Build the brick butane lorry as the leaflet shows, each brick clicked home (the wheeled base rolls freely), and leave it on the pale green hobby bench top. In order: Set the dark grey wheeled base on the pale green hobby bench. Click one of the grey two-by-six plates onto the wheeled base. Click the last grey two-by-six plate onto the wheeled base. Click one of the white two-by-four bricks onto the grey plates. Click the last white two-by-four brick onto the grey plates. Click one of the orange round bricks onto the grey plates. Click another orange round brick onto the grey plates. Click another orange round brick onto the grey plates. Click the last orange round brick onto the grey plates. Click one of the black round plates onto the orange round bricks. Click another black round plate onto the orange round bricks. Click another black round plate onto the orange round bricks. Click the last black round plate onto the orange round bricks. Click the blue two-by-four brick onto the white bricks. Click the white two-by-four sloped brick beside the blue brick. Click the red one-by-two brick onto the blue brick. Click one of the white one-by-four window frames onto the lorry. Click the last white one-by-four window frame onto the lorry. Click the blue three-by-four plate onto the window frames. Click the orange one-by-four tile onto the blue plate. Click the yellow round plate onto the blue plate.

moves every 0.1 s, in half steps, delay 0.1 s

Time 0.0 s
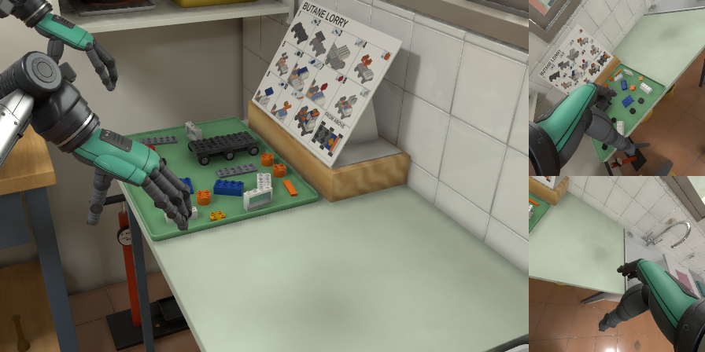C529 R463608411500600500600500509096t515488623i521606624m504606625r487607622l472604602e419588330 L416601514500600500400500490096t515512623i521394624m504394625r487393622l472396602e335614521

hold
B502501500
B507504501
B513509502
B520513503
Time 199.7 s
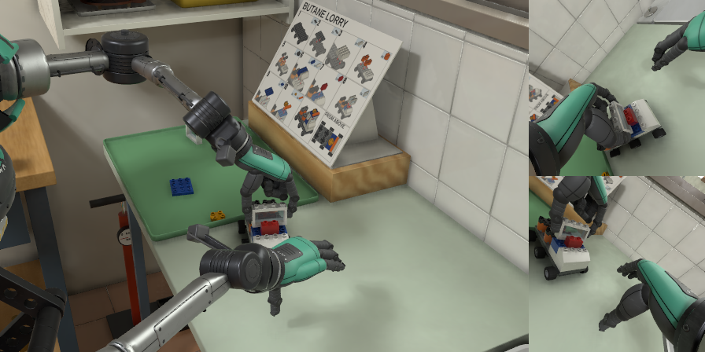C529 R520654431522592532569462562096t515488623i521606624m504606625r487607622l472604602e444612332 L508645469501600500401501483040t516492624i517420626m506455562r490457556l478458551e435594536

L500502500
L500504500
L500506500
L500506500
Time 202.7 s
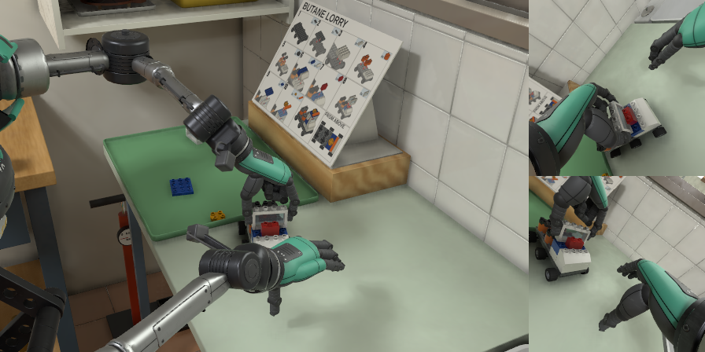C529 R520654431522592532569462562096t515488623i521606624m504606625r487607622l472604602e444612332 L508646469501600502401501485040t516492624i517420626m506455562r490457556l478458551e435594535

L501528502500500504500t502464493
L499528503500500507500
hold
L499526503
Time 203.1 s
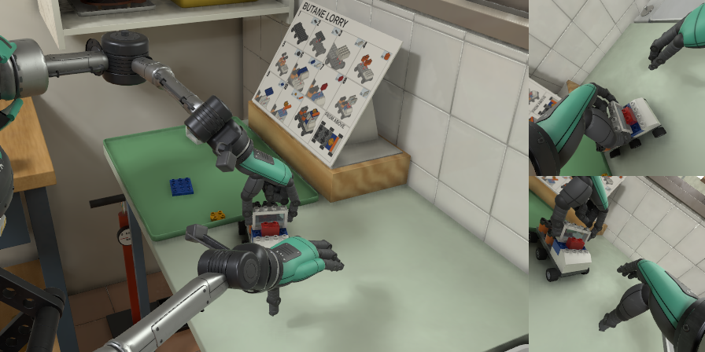C529 R520654431522592532569462562096t515488623i521606624m504606625r487607622l472604602e444612333 L508646468500600501401500485040t516493624i516421625m506455562r490457556l478458551e435594535

L499520503
L498514504501500502500
L497510502502500499500
L498506501
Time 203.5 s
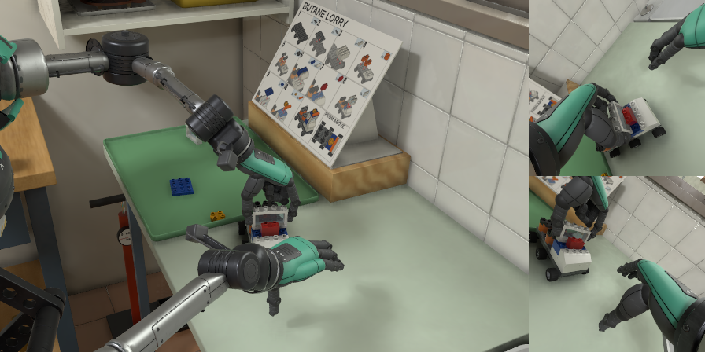C529 R520654431522592532569462562096t515488623i521606624m504606625r487607622l472604602e444612332 L508646469500600502401500485040t516493624i516421625m506455562r490457556l478458551e435594535

L498506501
hold
hold
hold
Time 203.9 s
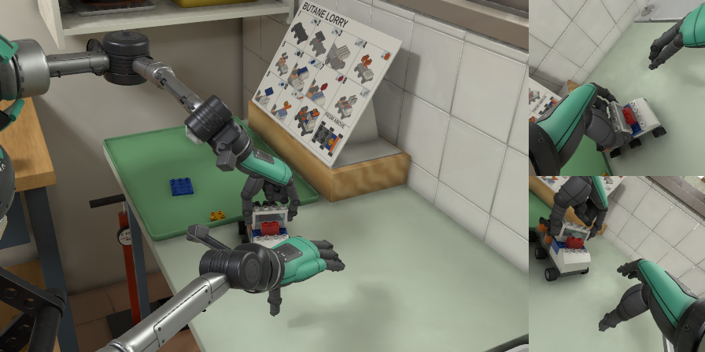C529 R520654431522592532569462562096t515488623i521606624m504606625r487607622l472604602e444612332 L508646469500600502401500485040t516493624i516421625m506455562r490457556l478458551e435594535

L498502501
L497496499
hold
L499496498502500499500
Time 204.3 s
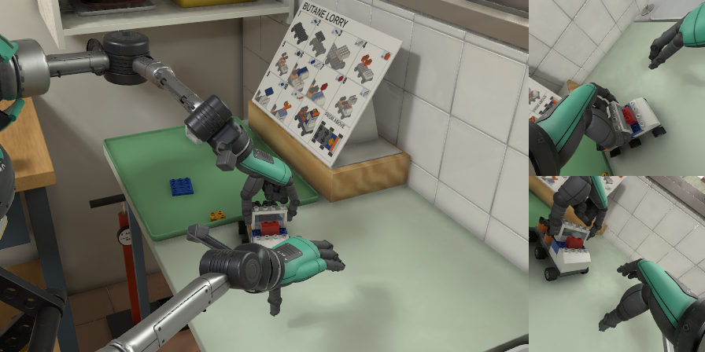C529 R520654431522592531569462562096t515488623i521606624m504606625r487607622l472604602e444612332 L508646469500600502401500485040t516493624i517421625m506455562r490457556l478458551e435594535

L499500498
L499502498
L500506500
L500506500
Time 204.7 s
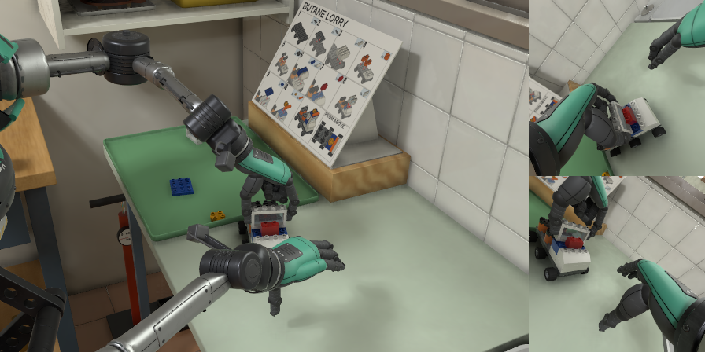C529 R520654431522592532569462562096t515488623i521606624m504606625r487607622l472604602e444612332 L508646468500600503401501485040t516493624i517421625m506455562r490457556l478458551e435594535

hold
L498504501
hold
hold
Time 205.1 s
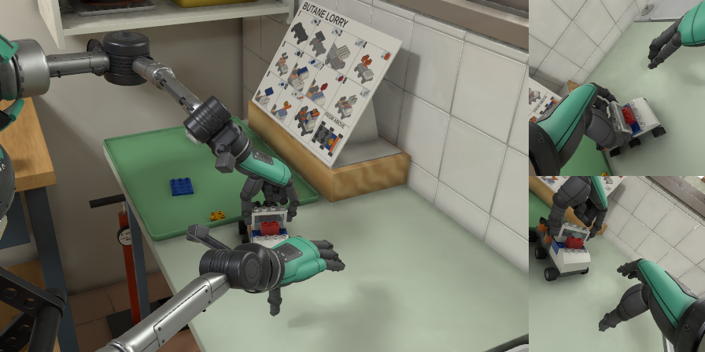C529 R520654431522592532569462562096t515488623i521606624m504606625r487607622l472604602e444612332 L508646469500600503401501485040t515493624i517421625m506455562r490457556l478458551e435594535

hold
L500510500
L500518500
L498522501
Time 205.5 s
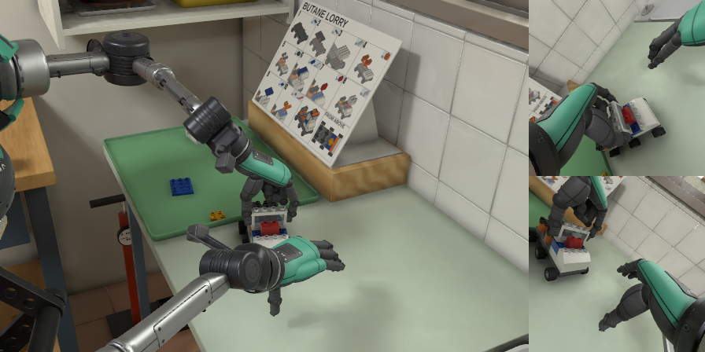C529 R520654431522592532569462562096t515488623i521606624m504606625r487607622l472604602e444612332 L508647468501600503401501485040t515493624i517421625m506455562r490457556l478458551e435595535

L498524501
L499522503500500504500
L499520503500500507500
hold
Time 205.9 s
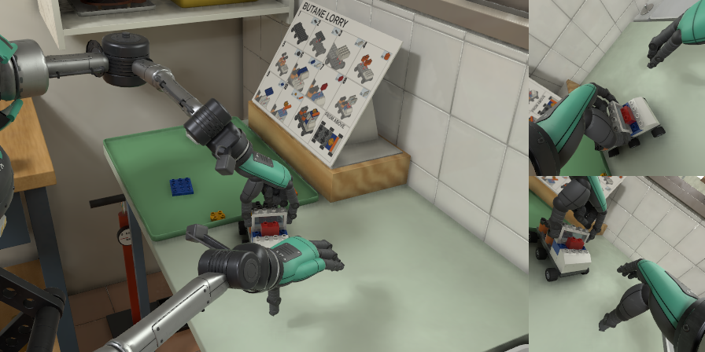C529 R520654431522592532569462562096t515488623i521606624m504606625r487607622l472604602e444612332 L508647468499600502401500485040t515493624i516421625m506455562r490457556l478458551e436595535

hold
L499514503501500502500e499496503
L499508503500500500500
L498504501502500499500
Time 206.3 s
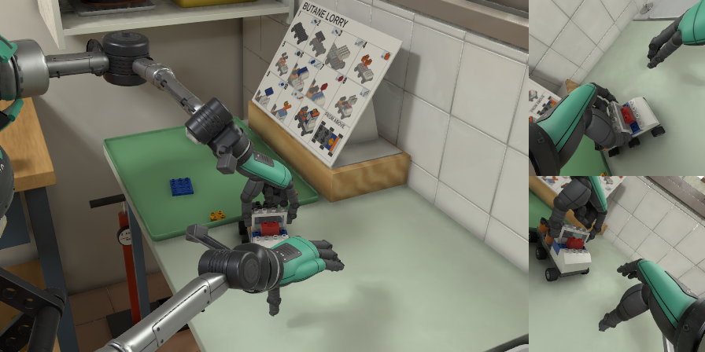C529 R520654431522592532569462562096t515488623i521606624m504606625r487607622l472604602e444612332 L508647468499600502401500485040t515493624i516421625m506455562r490457556l478458551e436595535

L498502501502500499500
L498500501
hold
hold
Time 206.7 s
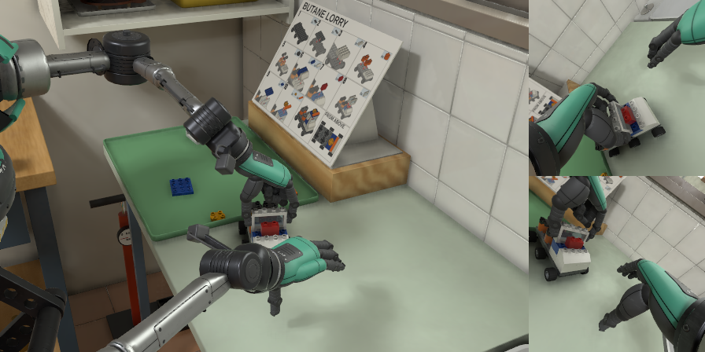C529 R520654431522592532569462562096t515488623i521606624m504606625r487607622l472604602e444612332 L508647468500600503401501485040t515492624i517421625m506455562r490457556l478458551e435594535

L500500500t501472496i501526494
L499498498t500490500i500509499
L499496498t500501500i500499500
L499492498i501499500
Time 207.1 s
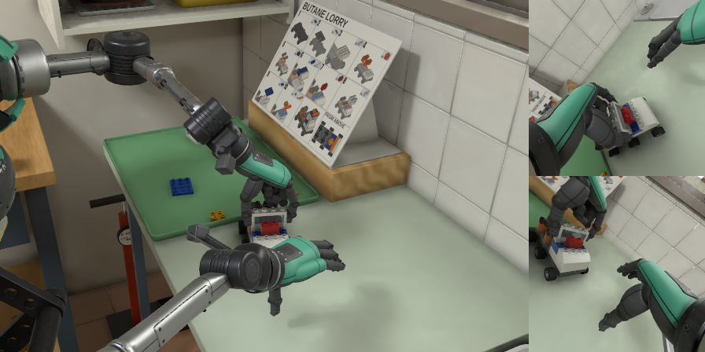C529 R520654431522592532569462562096t515488623i521606624m504606625r487607622l472604602e444612332 L508647468500600503401500485041t514493624i516420625m506455562r490457556l478458551e436594535

L500474500t501502500i501499500
L499456505501498497500t501502500i501498500
L488452530499486498500t500504500i500494500m500501502r500501501l500501501
L477462558500474500500t500508500i499489500m500501506r500501502l501503503
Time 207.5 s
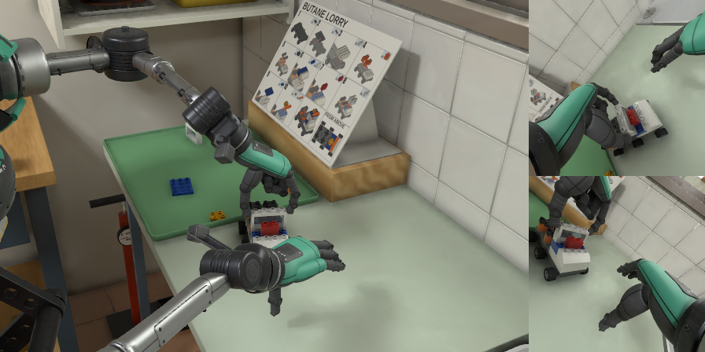C529 R520654431522592532569462562096t515488623i521606624m504606625r487607622l472604602e444612332 L507640471501600503402501482046t515497624i517416625m506455563r490457556l478459551e434592536

L470480586500462500500i499488500r500502506l500501504e463488543
L463500599498456501500t500504500i499492500m500500506r500501504l500501503e458494543
L462510604498454501500i499496500m500500506r500501503l500500506e454500544
L462512604501452502500r500500502l501501504e453504542
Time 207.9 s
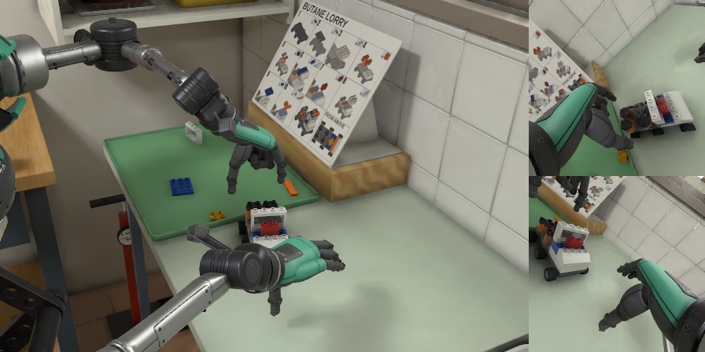C529 R520654431522592532569462562096t515488623i521606624m504606625r487607622l472604602e444612332 L500638490500600502411501454059t515503624i516404625m506456571r490459561l478461555e426590546

L462512604501452502500m500500503l501500504e453504538
L462514604500452500500r500500502e450504537
L460514605500454500500m500500501r500500502e449502532
L460514605500454500500r500500502
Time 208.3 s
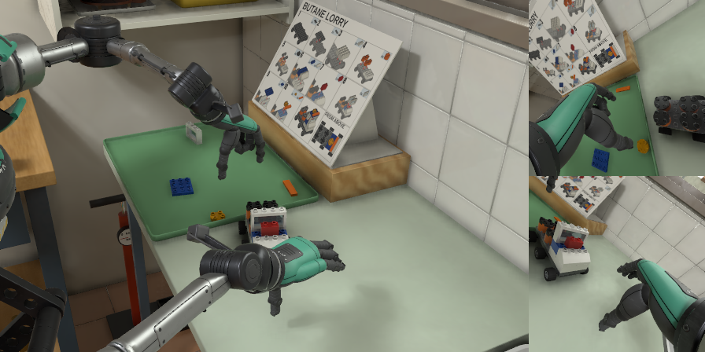C529 R520654431522592532569462562096t515488623i521606624m504606625r487607622l472604602e444612332 L491641511500600502432501427059t515503624i515403626m506456574r490459563l479461559e415591554

L460512605500452500500t500499500r500500502
L462512604501452502500r500500502
L461512602501454502500
L461512602500454500500
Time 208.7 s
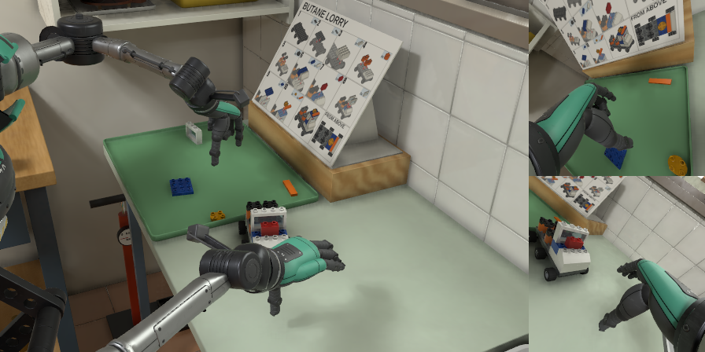C529 R520654431522592532569462562096t515488623i521606624m504606625r487607622l472604602e444612332 L483643533499600501461501408058t515502624i515403626m506456574r490460566l479461559e404592559

L461512602500452500500
L462512604500452500500e459496513
L462510604500454500500e462494511
L462510604500454500500e470494508
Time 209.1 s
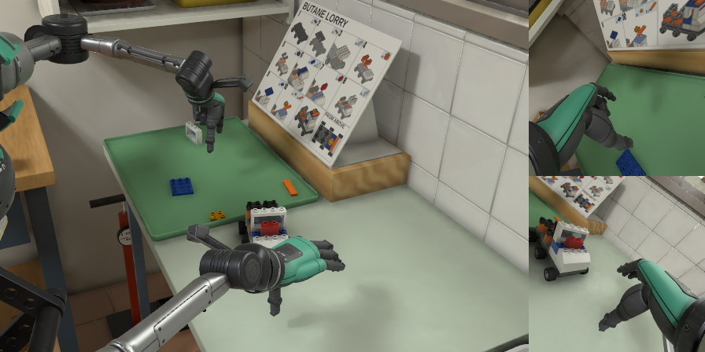C529 R520654431522592532569462562096t515488623i521606624m504606625r487607622l472604602e444612332 L476645552499600500490500400058t515502624i515403626m506456574r490459566l479461559e397592561

L461512602500454500500
L461510602502454499500
L459512603502452499500
L461516602502454499500
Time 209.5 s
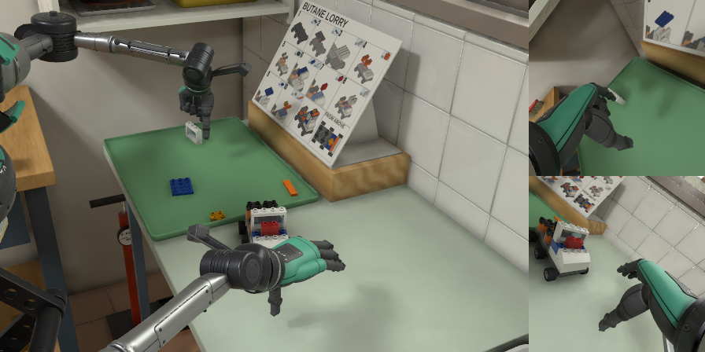C529 R520654431522592532569462562096t515488623i521606624m504606625r487607622l472604602e444612332 L467648576500600500528500404058t515502624i515403626m506456574r490459566l479461559e390592563

L464524596500456500500
L469530584500462500500
L479538554503476501500
L491542524503488501500
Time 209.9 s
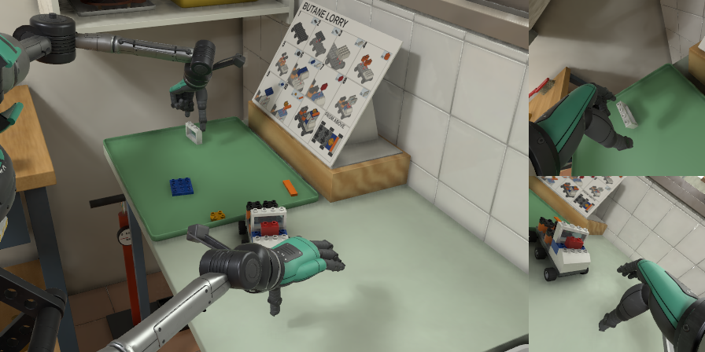C529 R520654431522592531569462562096t515488623i521606624m504606625r487607622l472604602e444612332 L460655593500600499552500415058t515502624i515403626m506456574r490459566l479461559e390593563

L499540505
L498532501
L499518498
L499506498
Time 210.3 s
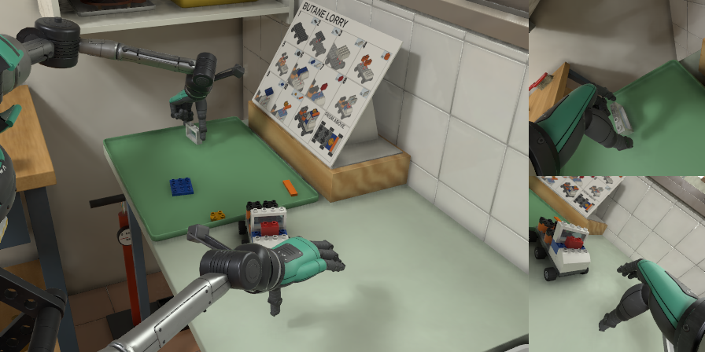C529 R520654431522592531569462562096t515488623i521606624m504606625r487607622l472604602e444612332 L460661594500600500554500416058t515502624i515403626m506456574r490459566l479461559e391595562

hold
L500500500
Lt500497500i500502500
L500504500t500494500i500505500
L497508499500498500500
Lt500495500i500504500
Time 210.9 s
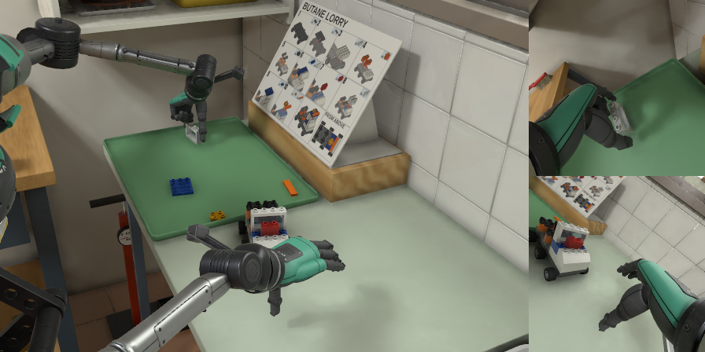C529 R520654431522592532569462562096t515488623i521606624m504606625r487607622l472604602e444612332 L460662594500600500554500416054t515500624i515406626m506456574r490459566l479461559e391595562

Lt500495500i500504500
Lt500495500i500504500
Lt500495500i500504500
Lt500495500i500504500
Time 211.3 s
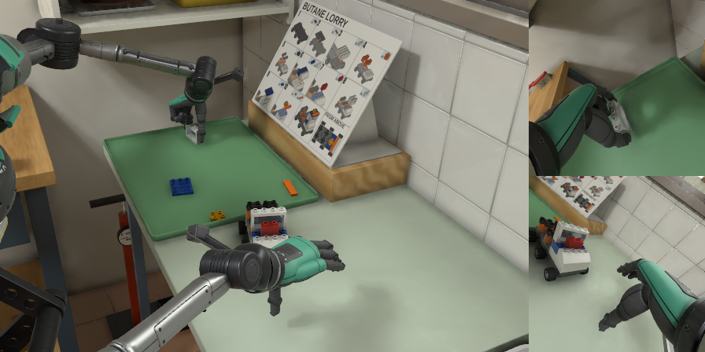C529 R520654431522592532569462562096t515488623i521606624m504606625r487607622l472604602e444612332 L460663594500600500555500416045t515493624i515411626m506456574r490459566l479461559e391595562

Lt500496500i500504500
Lt500501500i500499500
Lt500488500i500512500m500500499r500500499l500500499
Lt501475497i502525497m500500497r500500497l500500497
Lt502465493i503535493
